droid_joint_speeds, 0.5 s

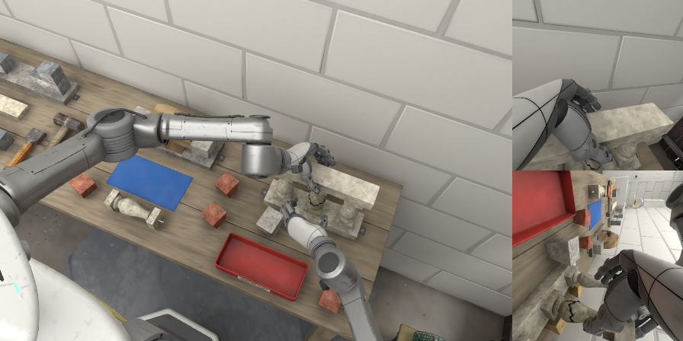R joints 17 64 -47 100 -63 12 50, 590 -256 163, 82 6 -57, -7 100 0, 72, tips 11 7 134, 25 94 135, 6 95 135, -11 95 131. L joints 68 10 -62 68 -147 47 -84, 681 -251 235, 5 -65 -76, -100 -7 0, 71, tips 11 -6 134, 25 -94 136, 6 -92 135, -11 -93 131. Torso joints 818. Base. Camera 115 -332 1243, 43 21 -88, 46 -89 1

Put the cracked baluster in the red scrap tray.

[0.00, -0.07, 0.03, -0.09, 0.02, 0.05, -0.06, 0.31, 0.000, 0.000, 0.000, 0.000, 0.000, 0.000, 0.000, 0.000, 0.000, 0.000, 0.000, 0.000, 0.00, -0.01, 0.00, -0.01, 0.00, 0.00, 0.00, 0.44, 0.003, -0.008, 0.000, 0.000, 0.015, 0.000, 0.000, 0.018, 0.000, 0.000, 0.018, 0.000, 0.003, 0.000, 0.000, 0.000]
